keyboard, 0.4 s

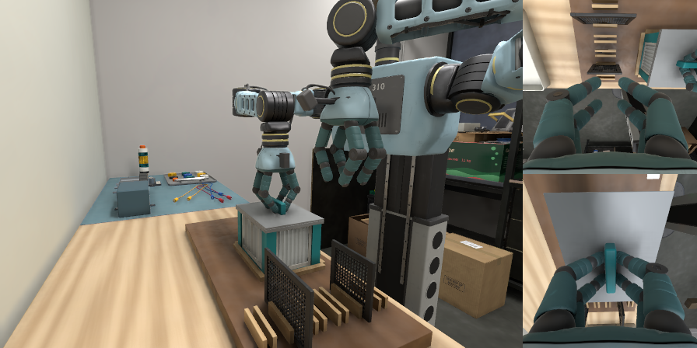R 34 172 593, 2 100 0, 91 -2 41, 7, tips 19 -11 130, 19 12 130, -19 13 130, -19 -11 131. L 135 72 423, -1 100 0, -41 0 91, 22, tips 19 19 131, 19 -19 131, -19 -19 131, -19 19 131. Base. Camera 1174, 0 17 99, 100 0 0

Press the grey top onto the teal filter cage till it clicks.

R> f6 x7 thumb 0 2 -1 middle 0 0 1 ring 0 0 -1
